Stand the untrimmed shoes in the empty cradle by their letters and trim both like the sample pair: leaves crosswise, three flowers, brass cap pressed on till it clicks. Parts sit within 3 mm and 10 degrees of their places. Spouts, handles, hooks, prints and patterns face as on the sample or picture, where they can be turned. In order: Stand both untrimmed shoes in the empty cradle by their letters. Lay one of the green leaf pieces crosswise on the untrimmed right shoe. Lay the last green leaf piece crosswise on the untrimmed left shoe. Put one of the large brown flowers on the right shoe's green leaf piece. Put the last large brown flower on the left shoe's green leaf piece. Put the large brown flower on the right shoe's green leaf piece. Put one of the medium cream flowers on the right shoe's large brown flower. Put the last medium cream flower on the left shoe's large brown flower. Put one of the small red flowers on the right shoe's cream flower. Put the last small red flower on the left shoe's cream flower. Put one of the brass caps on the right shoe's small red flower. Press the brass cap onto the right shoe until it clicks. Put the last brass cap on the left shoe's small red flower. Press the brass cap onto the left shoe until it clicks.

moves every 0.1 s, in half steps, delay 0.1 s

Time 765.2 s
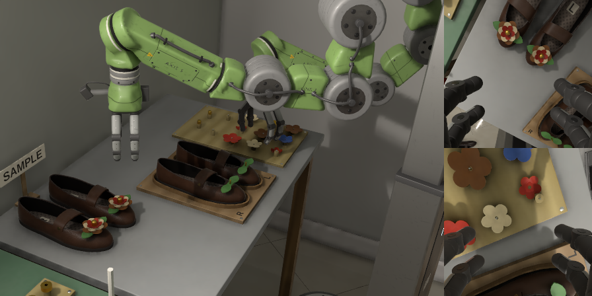C530 R540702622500600499565500424083t518447646i518546647m482545647r482453647e614659616 L458662525500600500487500599077t518547647i518453647m482453647r482547647e531625531

R516516562500534500500t500509500i500495500m500495500r500511500
R516516562500534500500t500509500i500495500m500495500r500505500
R517516560502534501500t500509500i500496500m500497500r500504500
R516514557502532501500t500501500i500498500m500498500
R513512547500526500500t500503500i500492499m500492499r500509499
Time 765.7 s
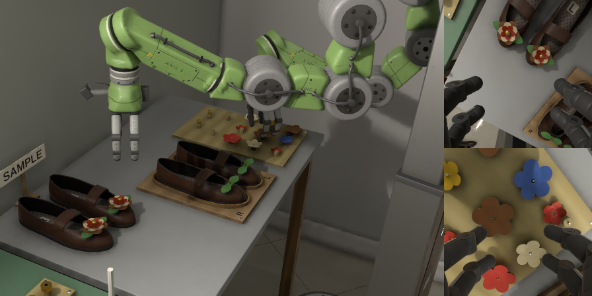C530 R543707639500600500537500407059t518461646i518535647m482535647r482465647e616661618 L458662525500600500487500599077t518547647i518453647m482453647r482547647e531625531

R509506531501518498500t500502500i500499500m500499500r500501500
R505502516503510499500t500505500r500499500
Rt500501500i500501500m500501500r500498500
Rt500503500i500495499m500495499r500504499
Ri500501500m500501500r500499500
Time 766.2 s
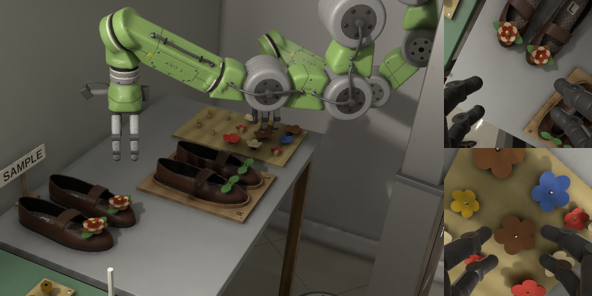C530 R545709646500600500523500403052t518465646i518532647m482532646r482468647e616662619 L458662525500600500487500599077t518547647i518453647m482453647r482547647e531625531

hold
hold
hold
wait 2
R504510502497500501500
R504522502
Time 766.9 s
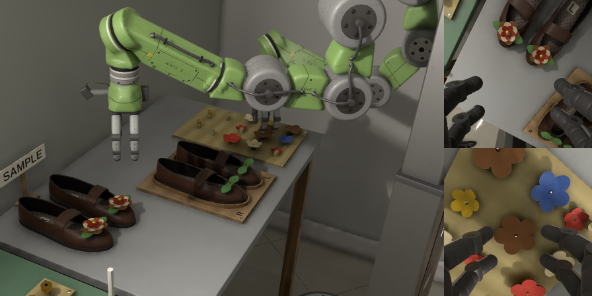C530 R545709646500600500523500403051t518466646i518533646m482533646r482467647e616662619 L458662525500600500487500599077t518547647i518453647m482453647r482547647e531625531

R503524499498500499500
R503522499498500499500
R502520501
R504516502
R504510500
